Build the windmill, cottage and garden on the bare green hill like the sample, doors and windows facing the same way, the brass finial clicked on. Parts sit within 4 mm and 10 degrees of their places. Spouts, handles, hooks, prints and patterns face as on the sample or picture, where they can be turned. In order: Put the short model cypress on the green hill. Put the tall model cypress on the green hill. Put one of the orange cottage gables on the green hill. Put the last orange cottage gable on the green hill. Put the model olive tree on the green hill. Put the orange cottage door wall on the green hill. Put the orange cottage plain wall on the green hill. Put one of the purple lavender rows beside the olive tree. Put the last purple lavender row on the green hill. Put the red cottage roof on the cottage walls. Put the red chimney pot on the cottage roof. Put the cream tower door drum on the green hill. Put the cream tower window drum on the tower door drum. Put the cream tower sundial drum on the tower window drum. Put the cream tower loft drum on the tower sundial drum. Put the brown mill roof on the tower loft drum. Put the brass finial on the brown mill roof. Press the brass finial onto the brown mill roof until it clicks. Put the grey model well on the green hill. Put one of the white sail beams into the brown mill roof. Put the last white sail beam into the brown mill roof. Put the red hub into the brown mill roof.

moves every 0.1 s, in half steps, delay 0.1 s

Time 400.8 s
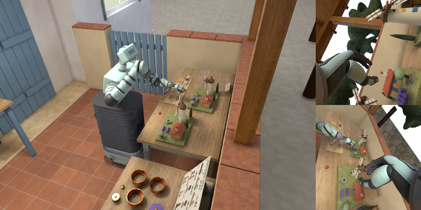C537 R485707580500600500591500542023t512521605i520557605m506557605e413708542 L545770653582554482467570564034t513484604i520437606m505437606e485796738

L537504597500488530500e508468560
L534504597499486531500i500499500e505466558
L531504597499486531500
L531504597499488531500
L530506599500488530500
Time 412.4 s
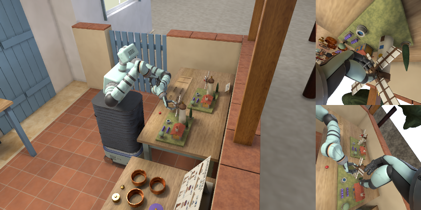C537 R485707580500600500591500542023t512521605i520557605m506557605e413708542 L523765593593500464526430567017t513476605i521447605m505446605e507754693

L503496500
L504496501
hold
hold
Lt502489497i499505499m500504499
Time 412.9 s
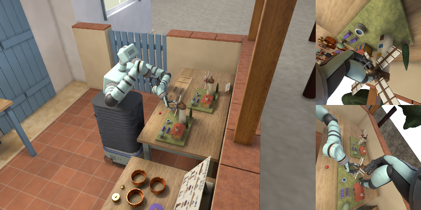C537 R485707580500600500591500542023t512521605i520557605m506557605e413708542 L524765593593500464526430567017t513476605i521447605m505446605e507753692

Lt501496499i500502499m500501499
Lt500501500i500499500m500499500
Lt500502500i500499500m500499500
Lt500502500i500498500m500498500
Lt500502500i500498500m500498500
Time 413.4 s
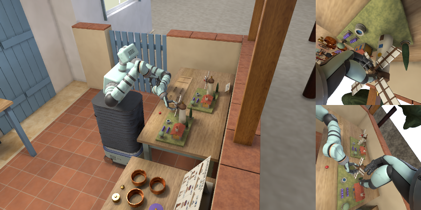C537 R485707580500600500591500542023t512521605i520557605m506557605e413708542 L524765593593500464526430567021t513478605i521445606m506445605e507753692

Lt500502500i500498500m500498500
hold
Lt500502500i500498500m500498500
L497496503t500503500i500496500m500497500
L495496503t500502500i499498500m500498500
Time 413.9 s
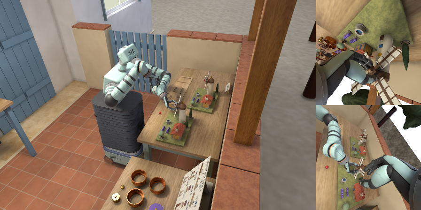C537 R485707580500600500591500542023t512521605i520557605m506557605e413708542 L524765593593500464526430567026t513480605i521442606m506442605e507753692

Lt500503500i499496500m500497500
hold
Lm500498500
hold
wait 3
L485496508
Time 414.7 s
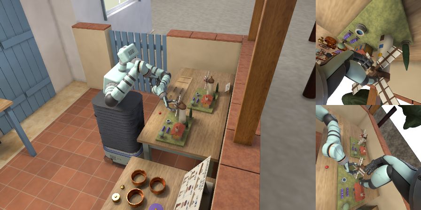C537 R485707580500600500591500542023t512521605i520557605m506557605e413708542 L524765593593500464526430567033t513483605i520438606m506438605e507753692

L468496515
L452496521502500507500
L442498526505498515500
L444500527510498528500
L453502528514498539500m500499500
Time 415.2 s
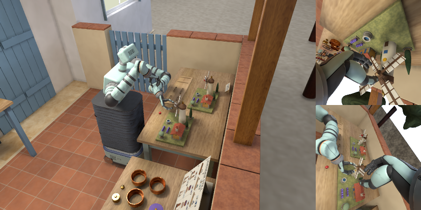C537 R485707580500600500591500542023t512521605i520557605m506557605e413708542 L514765597593506464530431566033t513483605i520438606m506438605e507755692

L462504531514498545500
L468508530515498546500t500501500
L472510531517500547500
L474512533515500546500i500499500m500499500
L474516533515498546500
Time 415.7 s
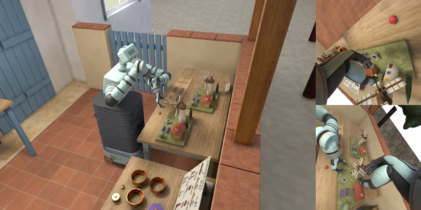C537 R485707580500600500591500542023t512521605i520557605m506557605e413708542 L504769605583547469556439556034t513484605i520438606m506437605e508754693

L478520534517498547500t500501500
L481520534517498547500
L481522534515498546500t500501500i500499500
L482524532515498546500
L482526529515498546500t500501500m500499500
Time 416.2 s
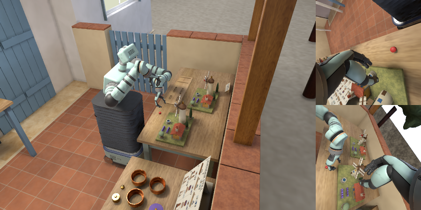C537 R485707580500600500591500542023t512521605i520557605m506557605e413708542 L497776614554582480577460549036t513485605i520436606m506436605e509753698

L486528528515498546500
L489532525515500546500
L491536519515500543500
L494536516514498539500
L495536512510498528500
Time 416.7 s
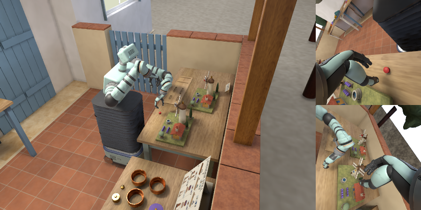C537 R485707580500600500591500542023t512521605i520557605m506557605e413708542 L492786621515599495588489546038t513486605i520436606m506435606e509759701

L496534507505500515500
L499520504
hold
L497498503500500500500
hold
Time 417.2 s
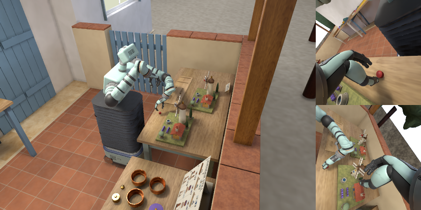C537 R485707580500600500591500542023t512521605i520557605m506557605e413708542 L491793623500600500589500546038t513486605i520436606m506435606e507763702

L499500501m500501500
L499514501
L499530501t500499500i500501500
L499534501t500495499i500504499m500502499
L499530501t500498500i500503500m500503500
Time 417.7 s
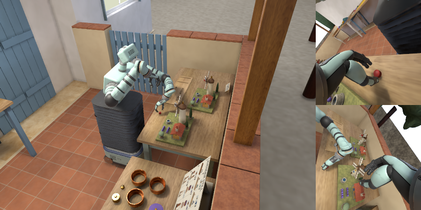C537 R485707580500600500591500542023t512521605i520557605m506557605e413708542 L491798623500600500589500546037t513485605i520436606m506436605e506766702

L499524501t500498500i500502500m500502500
L499516501t500494499i500503499m500504499
L497506503t500499500i500501500m500501500
L499500504t500495499i500504499m500503499
Lt500502501i500499501m500500501
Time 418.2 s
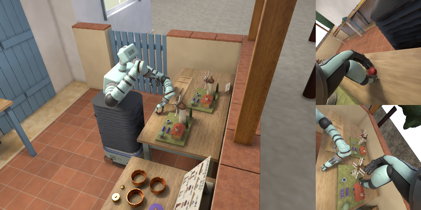C537 R485707580500600500591500542023t512521605i520557605m506557605e413708542 L491804623500600500589500546028t513480604i520440605m506440605e505770702

Lt500499500i500502500m500502500
L499496501t500497501i500504501m500504501
Li500505500m500505500
Lt500496500i500505500m500505500
Lt500495500i500506500m500506500
Lt500495500i500506500m500505500
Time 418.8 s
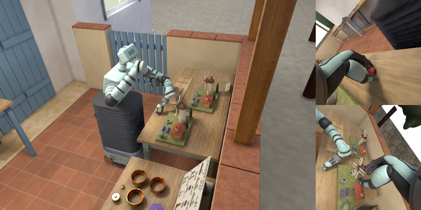C537 R485707580500600500591500542023t512521605i520557605m506557605e413708542 L491804623500600500589500546019t513477605i520445606m506445605e505770702

Lt500498499i500501499m500501499
Lt500493497i499503498m499502498
Lt501487496i499505498m499504498
Lt501485496i499507498m499506498
L499496501t501487496
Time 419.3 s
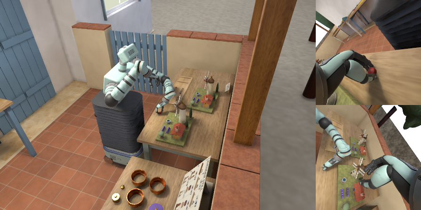C537 R485707580500600500591500542023t512521605i520557605m506557605e413708542 L491804623500600500589500546016t513475604i520447605m505447605e505770702

L499486501i499508498
L497474503
L497464503
L499462501
L500474503
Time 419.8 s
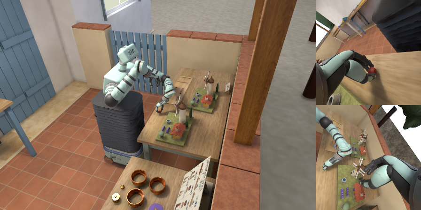C537 R485707580500600500591500542023t512521605i520557605m506557605e413708542 L491799622500600500589500546014t513474604i521447606m505448605e506767702

hold
hold
hold
L506478500495500490500e500496497
L512460495492502479500
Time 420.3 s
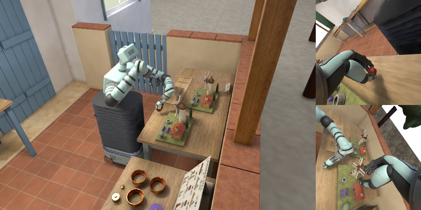C537 R485707580500600500591500542023t512521605i520557605m506557605e413708542 L491796622501600500589499546014t513474604i521447606m505448605e507765702

L519458490490502467500
L526462486485502457500
L532466483483502453500
L536470481483502453500i498508497
L537472479483502453500
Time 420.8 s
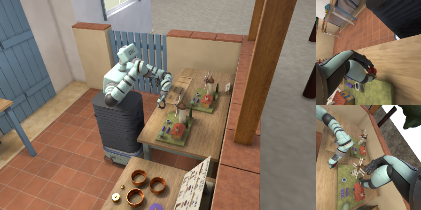C537 R485707580500600500591500542023t512521605i520557605m506557605e413708542 L500786618537592486584473547014t513474604i521447606m505448605e509759701

L536472478483502453500
L534474477483502453500
L533474475483502453500
L532474473484502451500e492514488
L531472471483502450500
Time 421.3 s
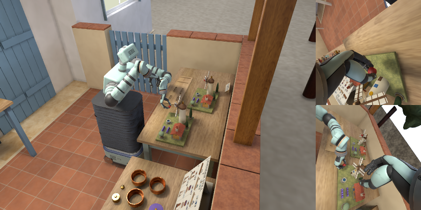C537 R485707580500600500591500542023t512521605i520557605m506557605e413708542 L511778610572563472567446552014t513475604i520448605m505448605e509758700

L525470472482502451500
L517468469483502453500
L504464471485502454500
L496464475485502457500
L499470475488502468500
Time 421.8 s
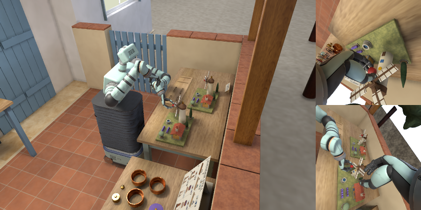C537 R485707580500600500591500542023t512521605i520557605m506557605e413708542 L517768600591521464540431561014t513475604i520448605m505448605e507760695

L507478480492502479500
L506488490497502489500
hold
hold
hold
L500498500499498499500
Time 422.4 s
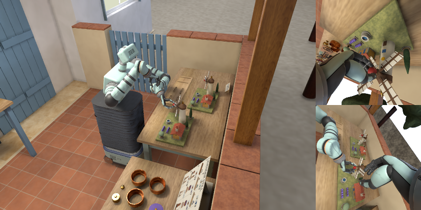C537 R485707580500600500591500542023t512521605i520557605m506557605e413708542 L518764596592506462531429564014t513475604i520448605m505448605e506759693

L503498497498498496500
L503498497498500496500
L504496498
L504496501
L504496501
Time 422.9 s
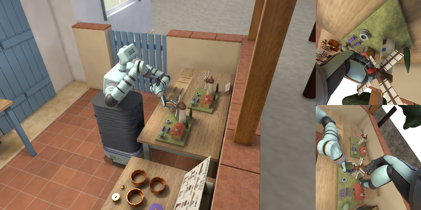C537 R485707580500600500591500542023t512521605i520557605m506557605e413708542 L519764595593504463529429564014t513475604i520448605m505448605e505759692

L506498500
L506498500
hold
hold
hold
L504496501500498500500
